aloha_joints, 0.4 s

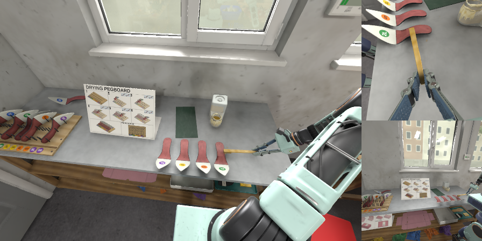R joints 46 63 2 83 29 64 21, 439 -228 47, 5 61 -79, 100 4 9, 13. Torso joints 409. Base. Head 6 49. Camera -2 143 763, 66 7 -75, 10 -99 0
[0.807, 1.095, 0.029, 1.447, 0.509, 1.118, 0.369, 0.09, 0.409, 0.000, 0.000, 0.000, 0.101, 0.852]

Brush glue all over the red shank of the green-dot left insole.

[0.763, 1.027, 0.061, 1.612, 0.550, 1.002, 0.367, 0.07, 0.409, 0.000, 0.000, 0.000, 0.098, 0.850]
